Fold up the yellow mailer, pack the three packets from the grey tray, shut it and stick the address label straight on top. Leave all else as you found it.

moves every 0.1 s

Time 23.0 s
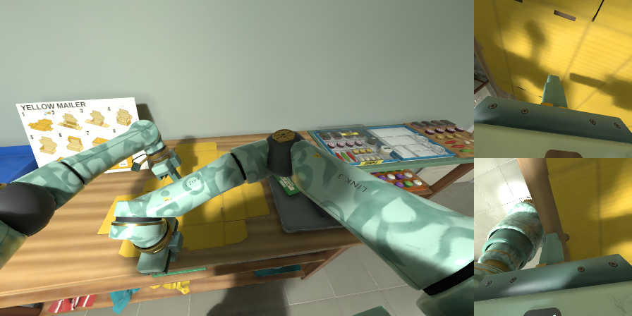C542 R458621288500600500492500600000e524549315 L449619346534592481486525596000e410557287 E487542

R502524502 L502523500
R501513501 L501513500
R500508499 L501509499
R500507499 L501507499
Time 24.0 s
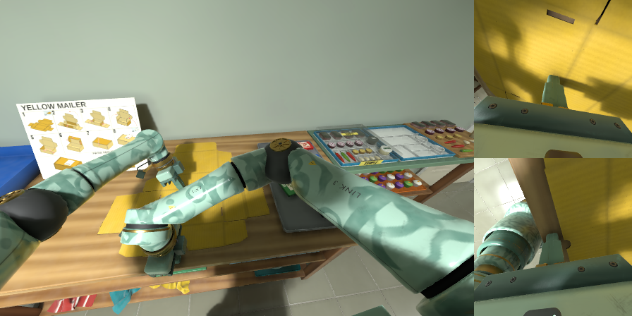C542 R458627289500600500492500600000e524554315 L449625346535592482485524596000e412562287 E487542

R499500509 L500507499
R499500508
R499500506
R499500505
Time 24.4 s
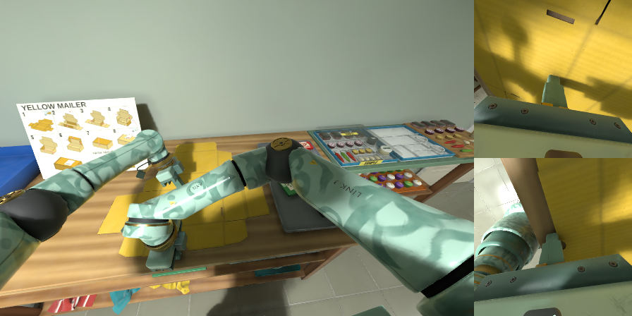C542 R458627291500600499492501600000e524554315 L449625346535592482485524596000e412562287 E487542

R499498504501500500500
R500497504
hold
hold
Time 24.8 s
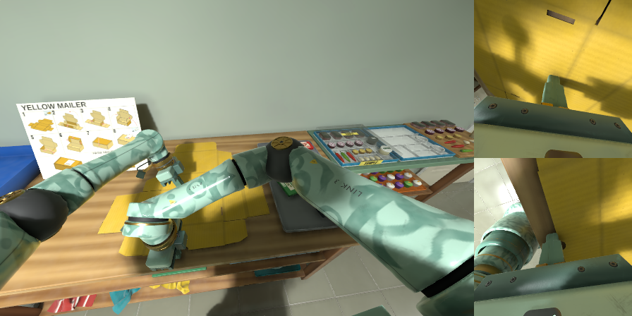C542 R458627291500600500491500600000e524553315 L449625346535592482485524596000e413562287 E487542

hold
R499498504500501500500
R499496505500502500500
R499494505501504500500
R499493505502505501500e503500502
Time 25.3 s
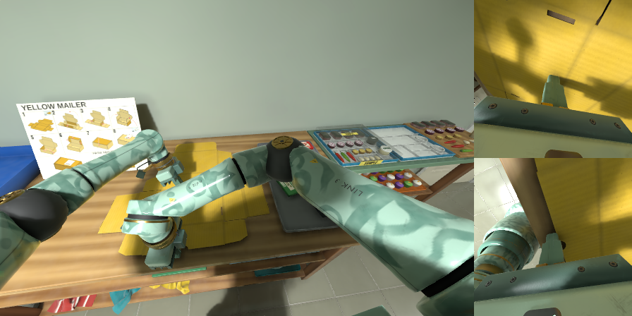C542 R458626292500600499494501600000e525553315 L449625346535592482485524596000e412562287 E487542

R499493505501505508500
R499495505501505515500
R499495505501506519500
R498496505502506520500
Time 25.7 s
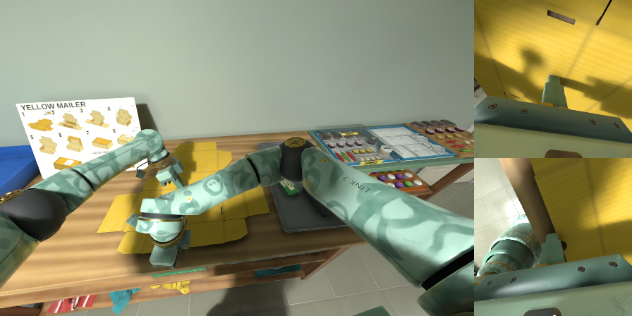C542 R458623292483599499500501600000e533556319 L449625346535592483485524596000e412562287 E487542

R498496505502505520500
R499496506502503519500
R500496506503499514500
R500497506504495510500
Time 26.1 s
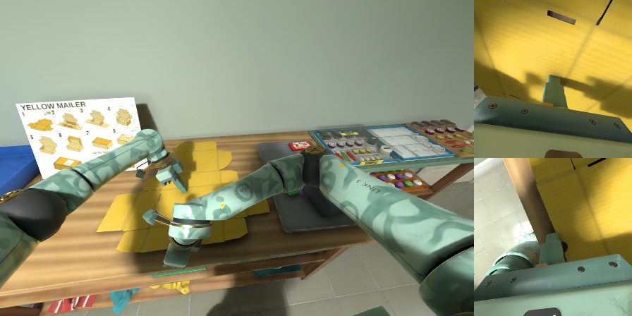C542 R457622292459591501503500600000e546563320 L449625347535592483485523596000e412562287 E487542

R500497506505493507500
R500497506505492506500
R500497507506492504500
R500496507507493502500
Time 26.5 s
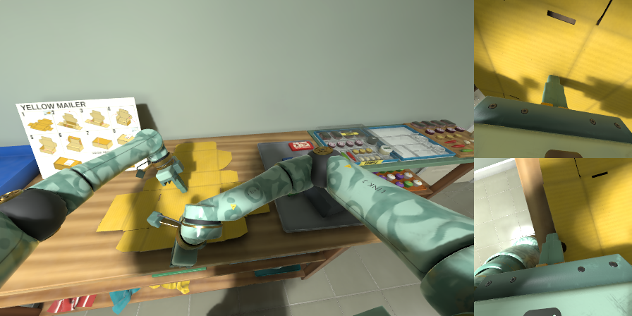C542 R458622292451587500491495599000e550564321 L449625347535592483485523596000e412562287 E487542

R500496507507493501500
R500496506508493501500
R499493508512493500500
R499490511516495499500
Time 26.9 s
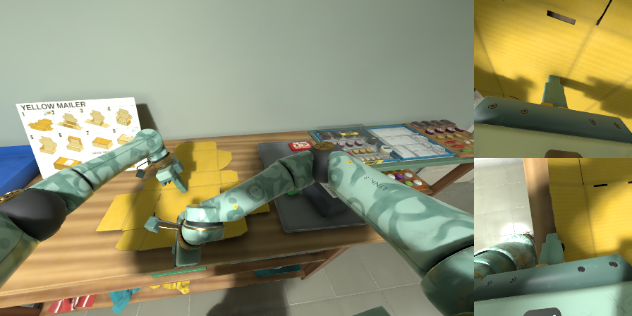C542 R458620293450587504479484597000e550560322 L449625347535592483485523596000e412562287 E487542

R498488514518499496500
R498488517518503493500
R497490517513506492500
R497492514507509492500
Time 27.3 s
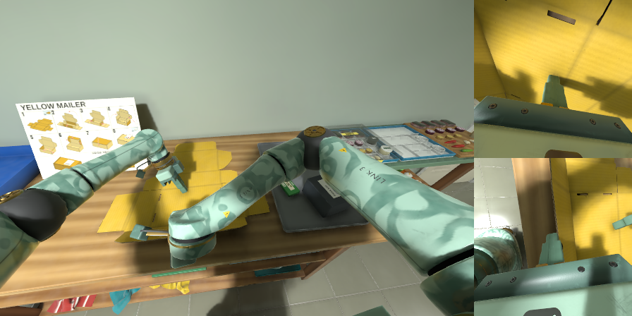C542 R458616297457587524478465591000e541550322 L449625346535592483485523596000e412562287 E487542

R498494512504510491500
R498494513503510491500
R497492518504507494500
R496491524506504496500
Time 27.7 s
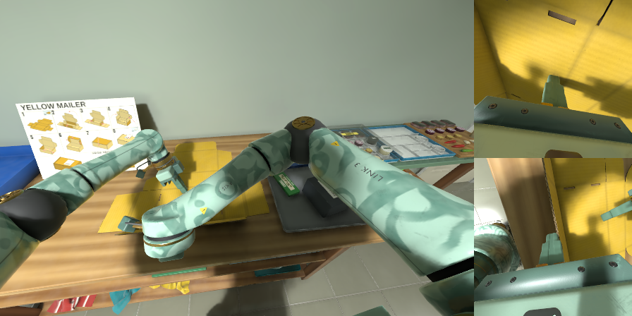C542 R457613301470590532485463592000e533544320 L449625346534592483485523596000e412562287 E487542

R496492526507501498500e495483499
R496495527507500500500e497482499
R496498527507500502500
R496501528508499503500
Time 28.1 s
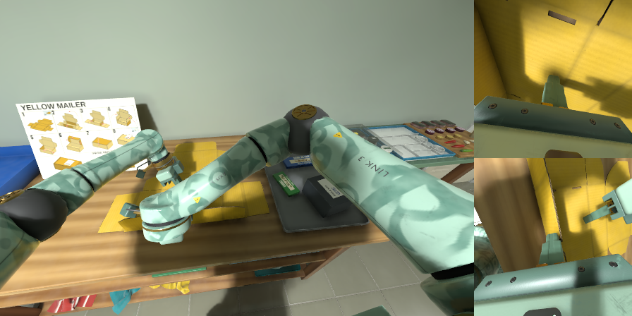C542 R455611313472587541486454588000e532539320 L449625346534592483485523596000e412562287 E487542

R496505527508499503500e500498500
R496509526508499503500e500496500
R497512524506499502500e498501499
R497514520504500501500
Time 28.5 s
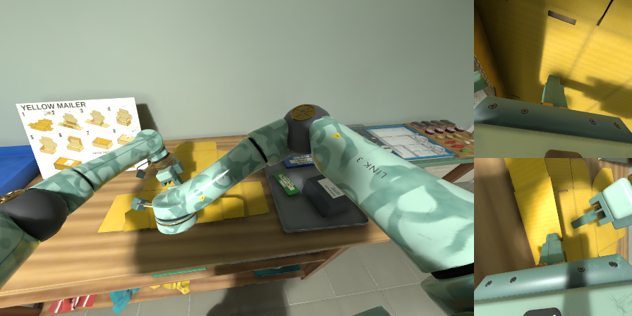C542 R453615323468581548487446583000e532539320 L449625347534592483485523596000e413562287 E487542

R498514514
R499515511
R499516510
R499518510
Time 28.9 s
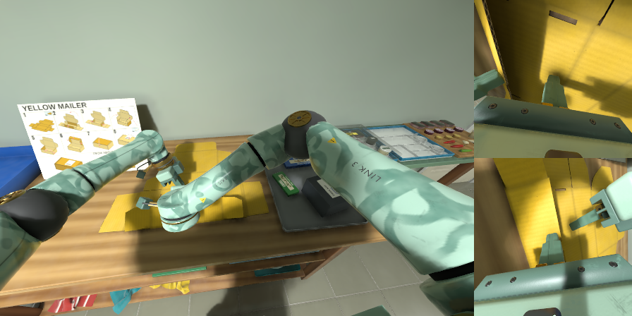C542 R453618326467580550487444582000e532542321 L448626347534592483485523596000e412562288 E487542

hold
hold
hold
hold
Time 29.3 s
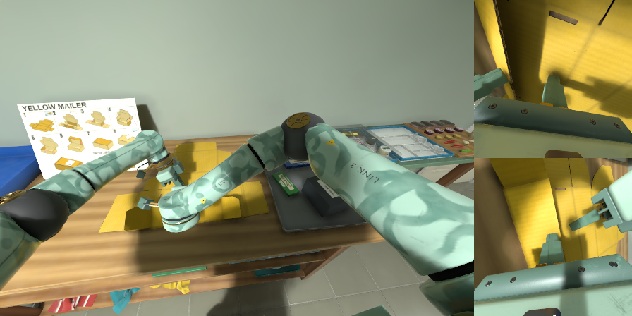C542 R453619327467580551487443581000e532542321 L448626347534592483485523596000e412562288 E487542

hold
R499514505
R499516504
R500514503
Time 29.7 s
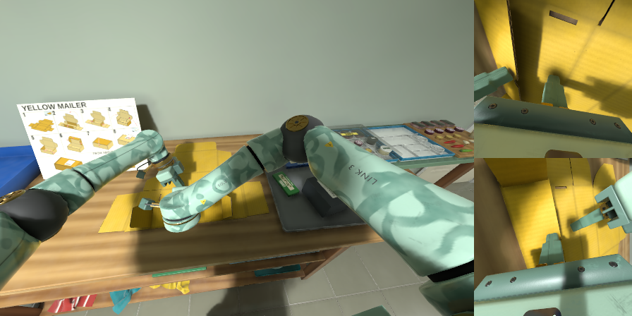C542 R452621327468580551488443581000e531544320 L449626347534592483485523596000e412562287 E487542

hold
hold
hold
R500498498495500499500
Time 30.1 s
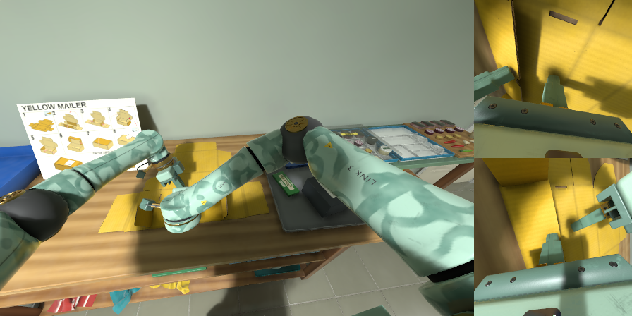C542 R452621328467580551488443581000e531544320 L449626347534592483485524596000e412562287 E487542

R501486492491500498500
R502478483488501497500
R503476475486502495500 L500505498
R504481469486502494500 L500498498
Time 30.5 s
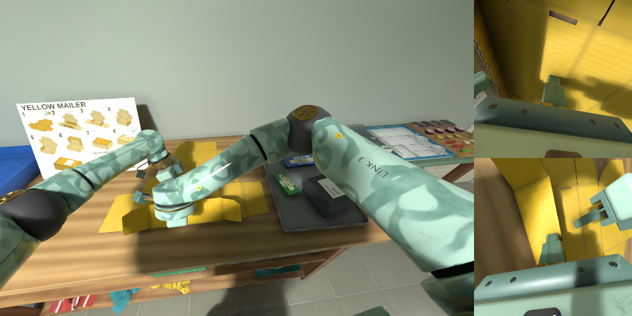C542 R454614321472588539487457589000e533538321 L449625346535592482485524596000e412562287 E487542

R505485467486501494500 L497489500
R513477475489500495500 L485479507500498501500
R523466487492500495500 L472473514500495502500
R534473507494499495500 L464478515499487504500
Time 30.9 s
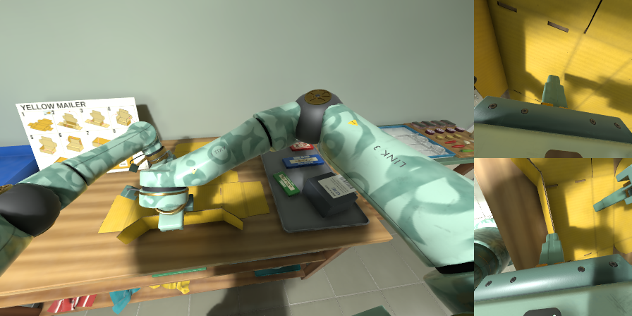C542 R459604312480595525485472595000e536531321 L443618349534593483481524595000e411558287 E487542

R541488523494499495500 L464486512498478506500
R544499532495499496500 L466494509498473508500
R543503534495499496500 L471498507498473509500
R543504535495500496500 L473499506498473508500
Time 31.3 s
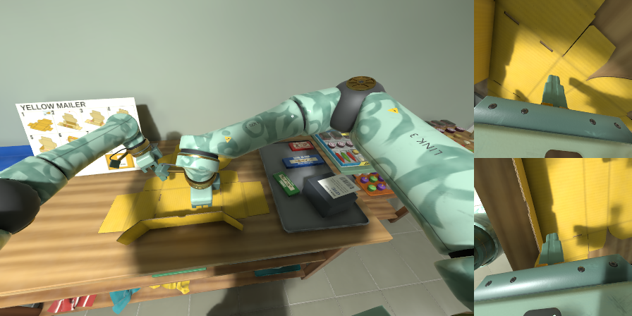C542 R476602324485597518482480596000e554529324 L429614353529595491448523582000e406554286 E487542

R542504536495500496500 L473500505498472508500e488491496
R542504536496499496500 L473501505498472508500
R541505535496499496500 L474501504498473509500
R538509537495500496500 L475502503498473509500
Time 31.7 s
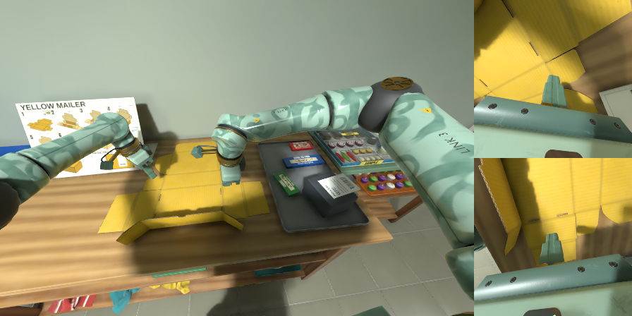C542 R493603339490599511480487597000e568529325 L417614355519598498417517554000e402550284 E487542

R533515539495500495500 L475503502498472508500
R524522541496499495500 L476506500498472508500
R516528541496499496500 L477508498498473508500
R509533540496499496500 L480512494498473508500
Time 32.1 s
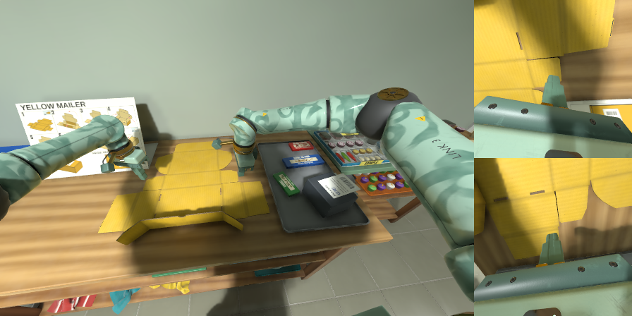C542 R504612356496600504479496598000e569534325 L407617355508600501402508516000e400549283 E487542

R506533537496499496500 L482513492498474508500
R502521523 L488509493499483505500
R500507508
hold
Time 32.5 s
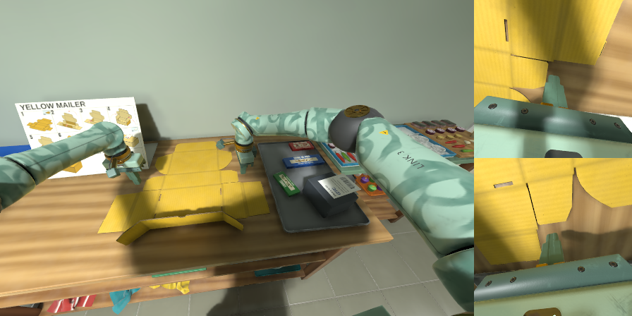C542 R505621367500600499478501597000e560542325 L402620352500600500400500491000e398550281 E487542

hold
hold
hold
R499500500 L501500500
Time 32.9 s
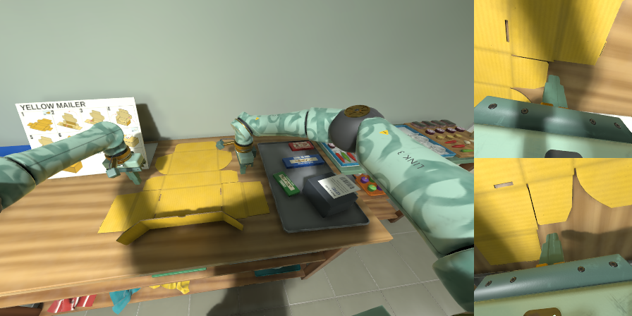C542 R505621367500600500478500597000e560541325 L402620352500600500400500491000e398550281 E487542

R499500501 L501501500
hold
hold
hold
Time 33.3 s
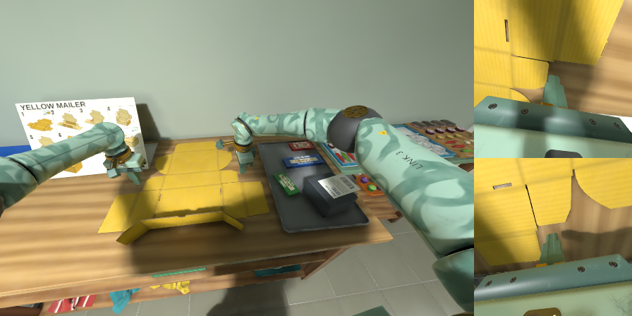C542 R505621367500600500478500597000e560542325 L402621352500600500400500491000e399550282 E487542

R499509501 L500507502
R498518503 L500514505
R498518502 L500515504
R499509501 L500510501
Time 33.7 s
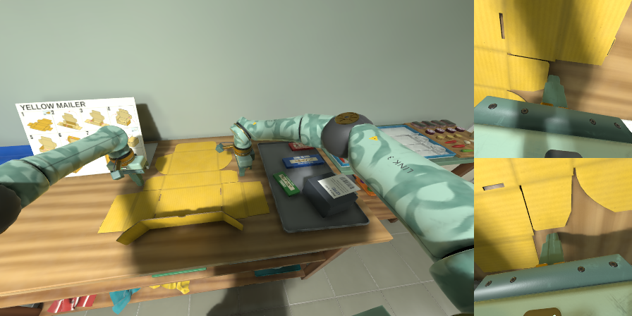C542 R504626368500600500478500597000e557545325 L402625354501600500400501492000e402553283 E487542

R500505499 L499507499
R500504499 L500506499
L500505500
hold
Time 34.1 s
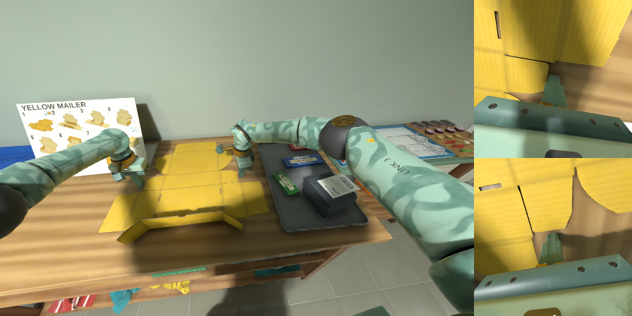C542 R504627368500600501478499597000e556547325 L402627354500600501400500491000e403554284 E487542

hold
R497502499 L503503500
R494500499 L506500500
R491500498 L509500501
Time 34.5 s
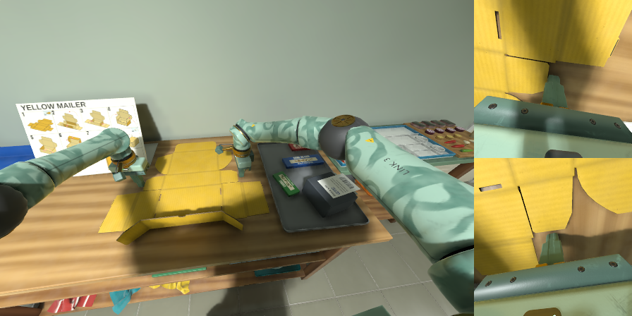C542 R503627368500600500477500597000e556546325 L403626354500600500400500491000e403554284 E487542

R491500498 L509500501
R492500498 L509500501
R491500498 L509499501
R491499498 L509498501
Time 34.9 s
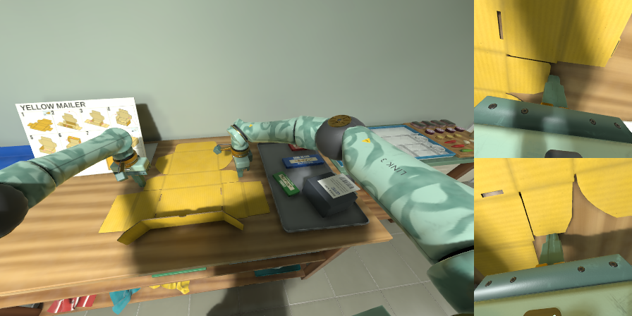C542 R502627368502600500478500598000e554546325 L403626354498600500400498491000e403554284 E487542

R492497498 L509497501500501498500e502495502
L510497501
hold
L510499501
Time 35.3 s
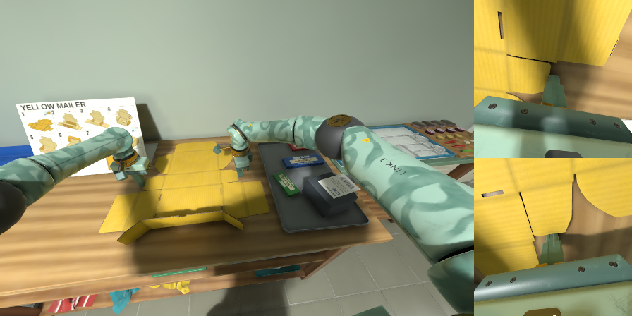C542 R502627368502600501478500598000e554546325 L403626354497600500400497491000e403552284 E487542

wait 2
R494498497 L508498501500502497500
R495496498499498503500 L507497500500503497500
R495494498499496503500 L507495500500504497500
R495492499501495502500 L507494501502505497500
